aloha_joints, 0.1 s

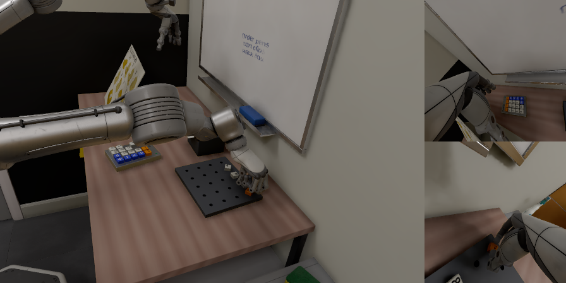R joints 94 44 -115 73 81 -78 125, 779 -357 787, -4 -1 -100, 25 -97 0, 5, tips 17 35 122, 19 66 124, 7 47 76, -11 44 68. L joints 116 41 -96 47 -91 81 -122, 799 161 1114, 0 0 -100, -87 -49 0, 104, tips 9 10 133, 25 -112 135, 6 -113 135, -11 -113 131. Torso joints 568. Base. Camera 214 -817 1379, 56 65 -51, 79 -61 8
[2.022, 0.716, -1.672, 0.822, -1.590, 1.421, -2.136, 1.00, 0.009, 0.010, 0.133, 0.025, -0.112, 0.135, 0.006, -0.113, 0.135, -0.011, -0.113, 0.131, 1.636, 0.769, -2.010, 1.276, 1.422, -1.357, 2.183, 0.05, 0.017, 0.035, 0.122, 0.019, 0.066, 0.124, 0.007, 0.047, 0.076, -0.011, 0.044, 0.068, 0.568, 0.000, 0.000, 0.000]

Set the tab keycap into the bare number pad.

[2.022, 0.716, -1.672, 0.822, -1.590, 1.421, -2.136, 1.00, 0.009, 0.010, 0.133, 0.025, -0.112, 0.135, 0.006, -0.113, 0.135, -0.011, -0.113, 0.131, 1.642, 0.772, -2.007, 1.277, 1.426, -1.364, 2.178, 0.00, 0.018, 0.040, 0.121, 0.019, 0.062, 0.123, 0.007, 0.047, 0.073, -0.011, 0.044, 0.066, 0.568, 0.000, 0.000, 0.000]
